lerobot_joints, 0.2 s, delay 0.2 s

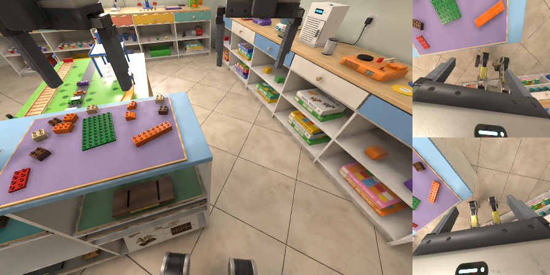R joints 121 17 -98 76 -61 98 -121, 462 -56 263, 0 0 -100, 0 -100 0, 110. L joints 143 51 -112 113 127 -97 58, 344 211 269, 0 0 -100, 0 -100 0, 110. Torso joints 298. Base. Head 4 47. Camera 120 6 391, 68 5 -73, 8 -100 0
{"right_j1.pos": 121.3, "right_j2.pos": 16.9, "right_j3.pos": -98.5, "right_j4.pos": 75.8, "right_j5.pos": -61.3, "right_j6.pos": 98.2, "right_j7.pos": -121.2, "right_grip.pos": 100, "left_j1.pos": 142.9, "left_j2.pos": 51.1, "left_j3.pos": -112.0, "left_j4.pos": 112.5, "left_j5.pos": 126.9, "left_j6.pos": -97.5, "left_j7.pos": 57.5, "left_grip.pos": 100, "t1.pos": 298.4, "forward.pos": 0.0, "left.pos": 0.0, "turn_left.pos": 0.0, "pan.pos": 4.3, "tilt.pos": 46.9}

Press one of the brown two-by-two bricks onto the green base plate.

{"right_j1.pos": 121.4, "right_j2.pos": 16.8, "right_j3.pos": -98.4, "right_j4.pos": 76.0, "right_j5.pos": -61.2, "right_j6.pos": 98.3, "right_j7.pos": -120.9, "right_grip.pos": 100, "left_j1.pos": 143.0, "left_j2.pos": 51.3, "left_j3.pos": -111.9, "left_j4.pos": 112.7, "left_j5.pos": 127.0, "left_j6.pos": -97.6, "left_j7.pos": 57.6, "left_grip.pos": 100, "t1.pos": 298.5, "forward.pos": 59.5, "left.pos": -4.3, "turn_left.pos": -7.8, "pan.pos": 4.3, "tilt.pos": 46.9}
